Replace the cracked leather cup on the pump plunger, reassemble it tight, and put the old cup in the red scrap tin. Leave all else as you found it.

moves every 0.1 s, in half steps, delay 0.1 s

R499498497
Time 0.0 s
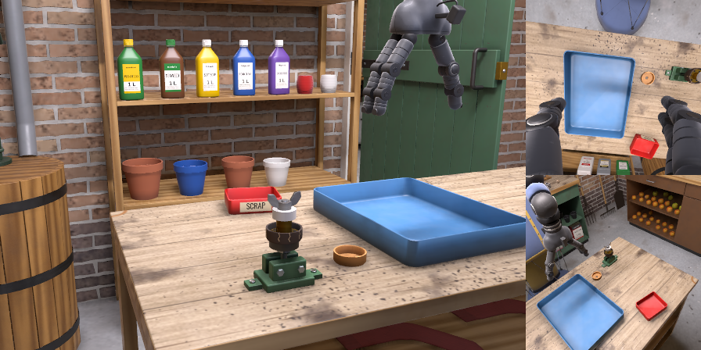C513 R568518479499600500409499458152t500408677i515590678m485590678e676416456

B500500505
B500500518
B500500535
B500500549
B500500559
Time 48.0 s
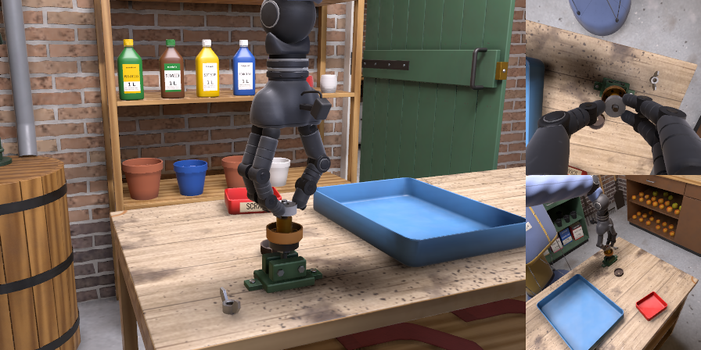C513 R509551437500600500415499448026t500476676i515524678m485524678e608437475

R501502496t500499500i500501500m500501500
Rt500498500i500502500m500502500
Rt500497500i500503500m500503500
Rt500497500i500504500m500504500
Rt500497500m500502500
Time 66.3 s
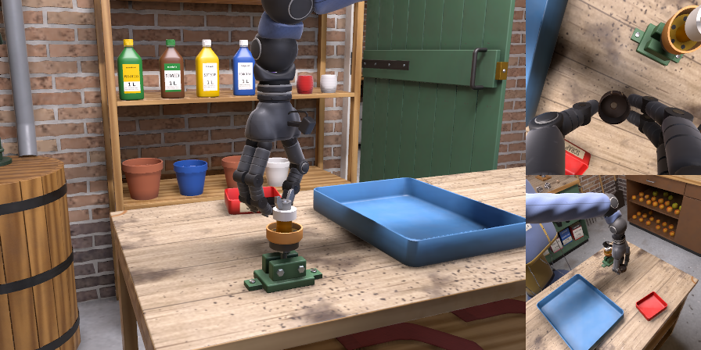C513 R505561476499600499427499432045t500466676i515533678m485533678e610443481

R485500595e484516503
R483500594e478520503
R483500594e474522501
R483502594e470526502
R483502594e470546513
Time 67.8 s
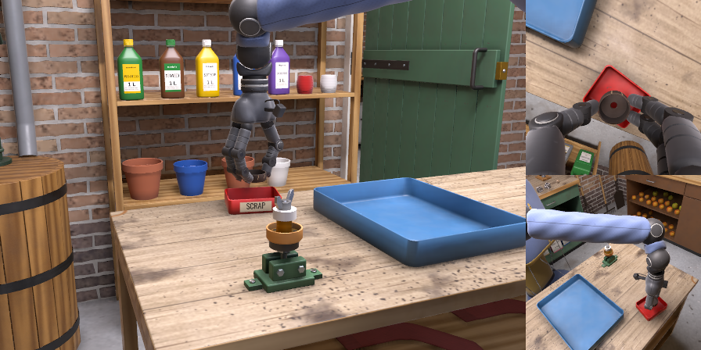C513 R496563534500600499426499432045t500466676i515533678m485533678e592458480

hold
hold
R503508497
R503520497
R503536499
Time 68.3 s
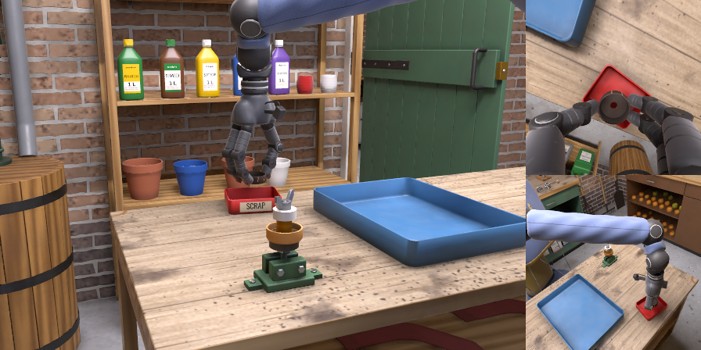C513 R496565534499600500426499432045t500466676i515533678m485533678e593458481

R501546498
R501542496
R501530496
R501520496e492530510
R499512497t500508498i500493498m500494498e492532510
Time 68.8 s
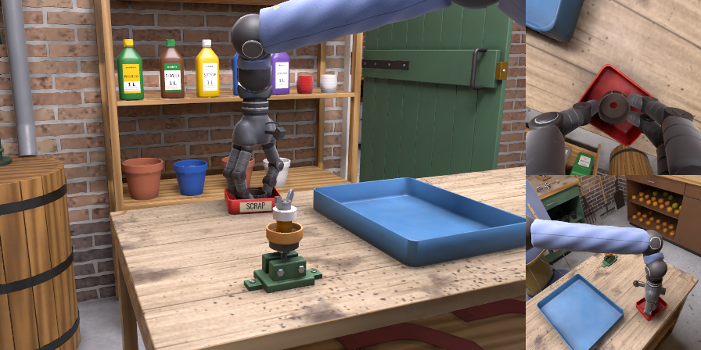C513 R496576534500600500426499432045t500466676i515533678m485533678e593464484

R499506497t500503500i500498500m500498500
Rt500499500i500501500m500501500
R501498496t500498500i500502500m500502500
Rt500497500i500503500m500503500
Ri500503500
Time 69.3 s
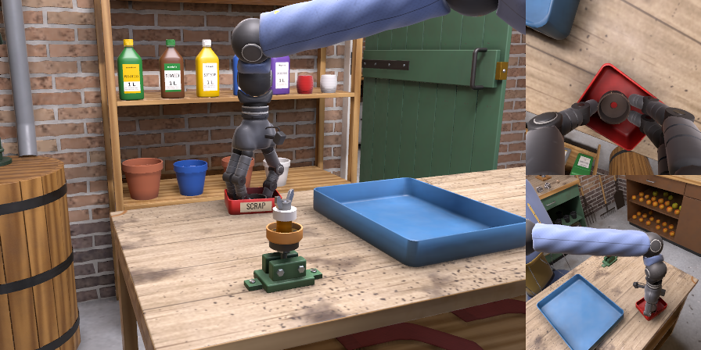C513 R496577534499600500426499432049t500463676i515534678m485535678e594467486

Rm500502500
hold
R501496498
R501486498t500498500i500501500
R501472498t500498499
R499452497t500499500i500501500m500501500
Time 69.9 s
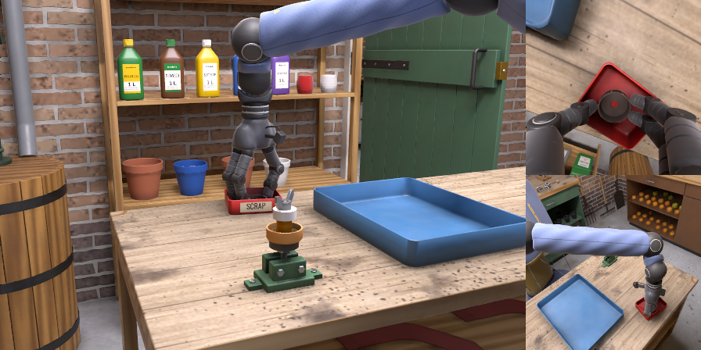C513 R496577534500600500426499432052t500462676i515537678m485537678e594466485

R499440497t500496500i500505500m500504500
R501428496t500493501i500508500m500508500
R501422496
R501416498t500496500
R501418498
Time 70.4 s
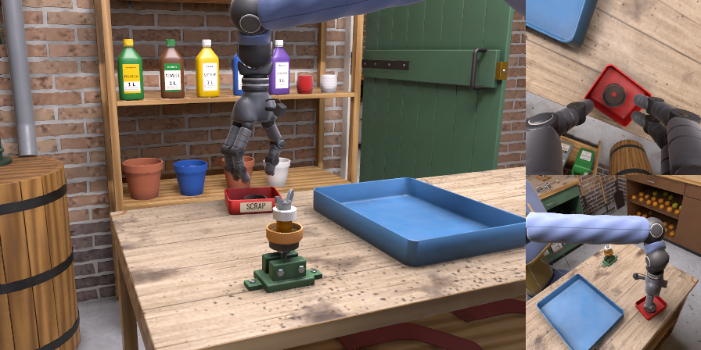C513 R496560534499600500426499432066t500455677i515544678m485543678e594459482

R501438498e473478474
R501460498
R499482496
hold
R501498498
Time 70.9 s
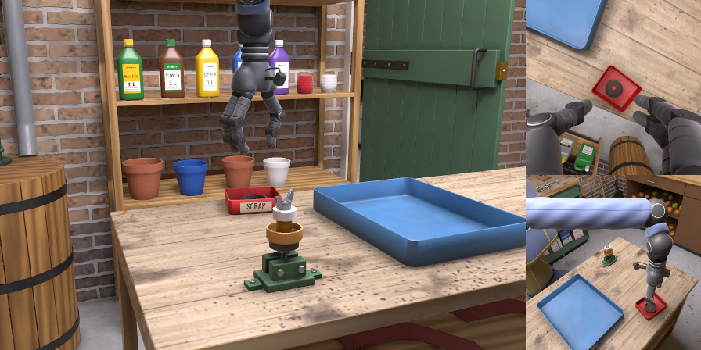C513 R496546534499600500426499432069t500453676i515545678m485545678e592452477

hold
R501496496
hold
hold
hold
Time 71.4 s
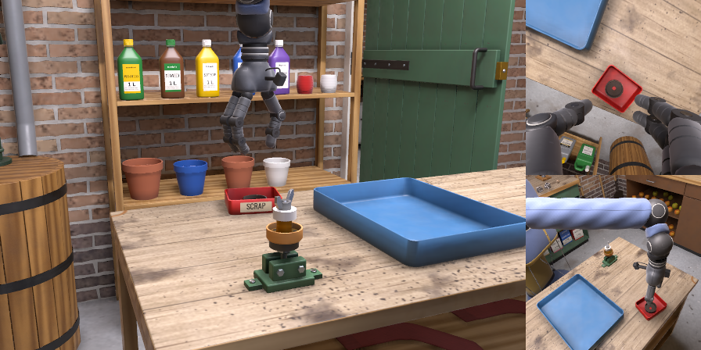C513 R496546534499600500426499432069t500453676i515545678m485545678e592452477

hold
hold
hold
hold
hold
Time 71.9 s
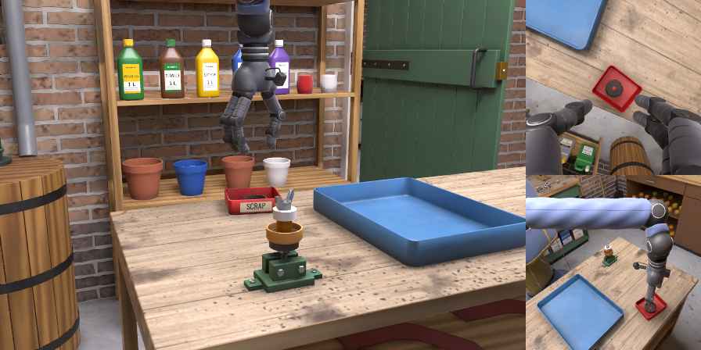C513 R496546534499600500426499432069t500453676i515545678m485545678e592452477

done
